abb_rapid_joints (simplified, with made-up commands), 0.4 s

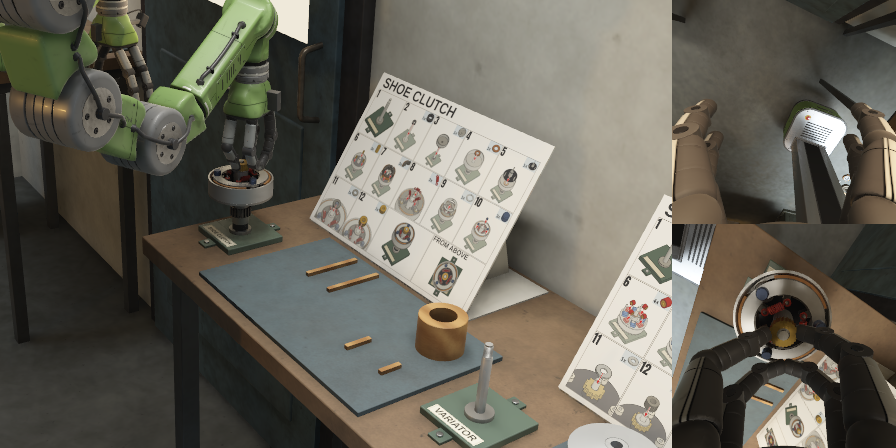R joints -28 15 32 71 107 162 103, 509 30 145, 2 0 -100, 85 53 2, 20, tips 18 -18 145, 18 18 146, -18 5 141, -18 -4 141. L joints 34 -10 74 50 64 -153 141, 442 438 168, 0 0 -100, 34 -94 0, 126, tips 18 74 147, 18 -74 147, -18 -74 147, -18 74 147. Torso joints 795. Base. Camera -272 -1279 762, 54 73 -43, 82 -57 5
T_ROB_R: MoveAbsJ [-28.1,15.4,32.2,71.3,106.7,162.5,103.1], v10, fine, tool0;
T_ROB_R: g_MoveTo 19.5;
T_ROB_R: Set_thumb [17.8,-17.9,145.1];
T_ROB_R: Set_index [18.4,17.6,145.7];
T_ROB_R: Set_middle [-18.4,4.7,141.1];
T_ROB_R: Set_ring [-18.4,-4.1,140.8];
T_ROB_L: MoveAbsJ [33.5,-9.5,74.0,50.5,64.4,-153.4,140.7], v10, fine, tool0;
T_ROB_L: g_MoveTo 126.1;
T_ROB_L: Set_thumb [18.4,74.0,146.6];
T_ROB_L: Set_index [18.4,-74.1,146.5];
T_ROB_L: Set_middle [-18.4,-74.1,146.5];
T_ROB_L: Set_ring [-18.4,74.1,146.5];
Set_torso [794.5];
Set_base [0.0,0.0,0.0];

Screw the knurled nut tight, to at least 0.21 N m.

T_ROB_R: MoveAbsJ [-28.3,15.0,31.8,72.7,103.8,165.4,110.5], v20, fine, tool0;
T_ROB_R: g_MoveTo 4.9;
T_ROB_R: Set_thumb [18.7,22.0,119.1];
T_ROB_R: Set_index [18.4,-36.4,99.7];
T_ROB_R: Set_middle [-18.4,-35.2,106.3];
T_ROB_R: Set_ring [-18.4,35.4,106.0];
T_ROB_L: MoveAbsJ [33.6,-9.6,74.1,50.5,64.4,-153.4,140.7], v10, fine, tool0;
